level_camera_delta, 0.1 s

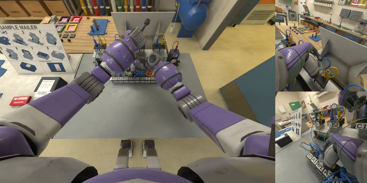R -88 486 392, -65 68 -35, -48 -1 88, 1, tips 17 34 106, 19 57 107, 7 44 74, -10 40 66. L -2 375 571, 41 68 60, 82 0 -57, 0, tips 18 -36 105, 19 -55 107, 7 -43 74, -10 -40 66. Base. Head 0 63. Camera 560, 0 89 45, 100 0 0

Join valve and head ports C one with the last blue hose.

R500510499500500500499t501503499i501497499m500500499r500501500 L499509500500500500501t499499501i499497501m500499500r500500501 E500499
